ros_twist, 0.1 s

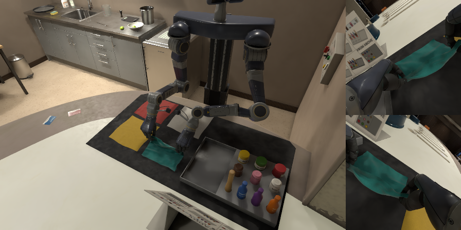R 469 -236 40, 3 11 -99, 99 -12 2, 0, tips 14 40 123, 17 53 123, 7 45 63, -10 43 56, -22 42 51. L 486 -56 40, 0 -13 -99, -99 16 -2, 0, tips 15 -50 123, 15 -65 125, 7 -46 63, -10 -43 56, -22 -42 51. Base. Camera 1193 233 989, -67 -31 -67, -38 92 -4

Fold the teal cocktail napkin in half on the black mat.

right_twist: {linear: {x: 0.038, y: -0.004, z: -0.046}, angular: {x: 0.00, y: 0.00, z: 0.00}}
right_gripper: {position: 0.000}
right_thumb: {thumb_x: 0.000, thumb_y: 0.000, thumb_z: 0.000}
right_index: {index_x: 0.000, index_y: 0.000, index_z: 0.000}
right_middle: {middle_x: 0.000, middle_y: 0.000, middle_z: 0.000}
right_ring: {ring_x: 0.000, ring_y: 0.000, ring_z: 0.000}
right_little: {little_x: 0.000, little_y: 0.000, little_z: 0.000}
left_twist: {linear: {x: 0.034, y: -0.012, z: -0.045}, angular: {x: 0.00, y: 0.00, z: 0.00}}
left_gripper: {position: 0.001}
left_thumb: {thumb_x: 0.000, thumb_y: 0.000, thumb_z: 0.000}
left_index: {index_x: 0.000, index_y: 0.000, index_z: 0.000}
left_middle: {middle_x: 0.000, middle_y: 0.000, middle_z: 0.000}
left_ring: {ring_x: 0.000, ring_y: 0.000, ring_z: 0.000}
left_little: {little_x: 0.000, little_y: 0.000, little_z: 0.000}
cmd_vel: {linear: {x: 0.000, y: 0.000}, angular: {z: 0.00}}
